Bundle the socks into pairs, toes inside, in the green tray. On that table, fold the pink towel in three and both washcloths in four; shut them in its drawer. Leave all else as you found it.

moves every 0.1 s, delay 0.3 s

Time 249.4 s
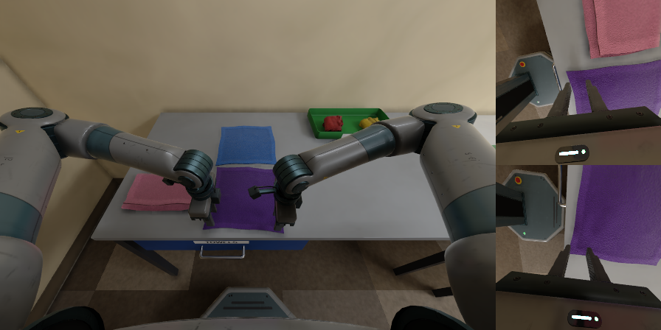C549 R524648315500600502506498600040e605564331 L469647318500600502505498600038e386564329 E500549

R499509494 L498510494
R498510494 L498511493501501500500
R499509494501501500500 L498511493
R499509494 L498510493
R499506496 L499507495
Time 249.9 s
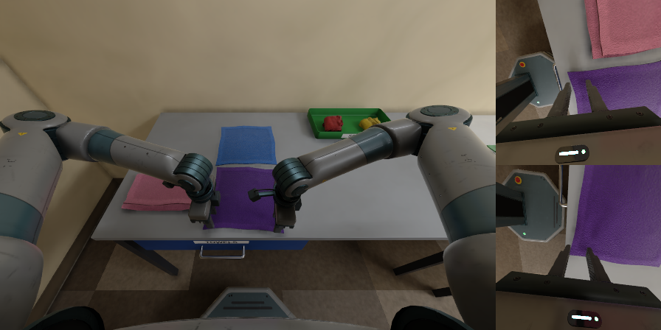C549 R523650313500600503506497600040e604566331 L468650317500600503506497600038e386567328 E500549

R499503497
hold
hold
hold
R500502499 L500502499
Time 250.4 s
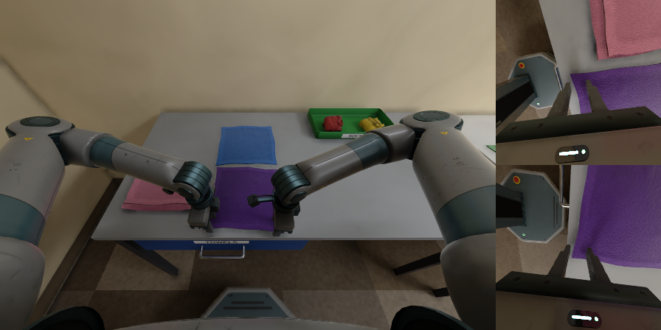C549 R523653312500600503506497600040e603569331 L467653315500600503506497600038e386569328 E500549

R500506499 L500506499
R500508499 L500507500
R500507499 L500507500
R500505499 L501505500
R501504499 L501504499
hold
L500501499
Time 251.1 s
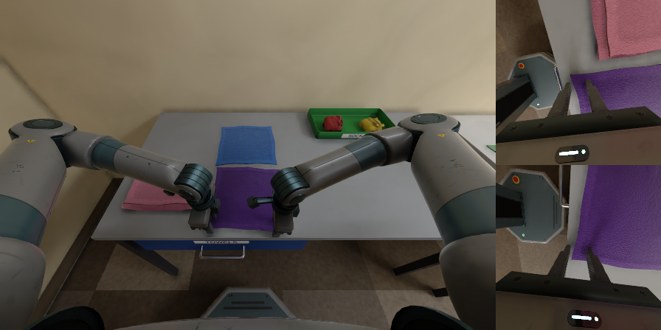C549 R523656312500600503506497600040e603571331 L467656315500600503506497600038e386571327 E500549

hold
hold
R500501501500500499493 L500501500500500500496
R500501502500500499488 L500501501500500500491
R500500503 L500501502
R501500503500500500494 L500501503500500500493
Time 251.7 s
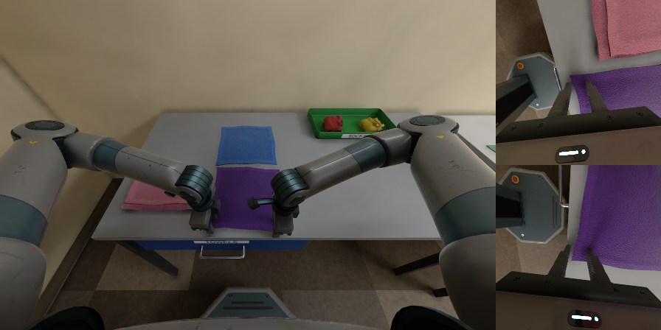C549 R523656312500600504506496600040e603572331 L468656316500600504506496600038e386572327 E500549

R501501503 L500501504
R501501503501500500495 L500501503501500500496
R501501503 L500501503
R500501503502500500496 L500501503501500500494
R500501503 L500501503501500500500
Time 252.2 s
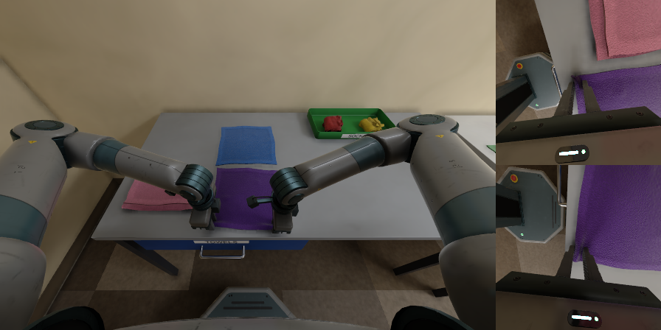C549 R523656314500600504506496600017e603571331 L468656317500600504506496600018e386571328 E500549

R501501503 L500501503502500500500
R501501502501500500500
hold
hold
R500500499500500500494 L500501499500500500494
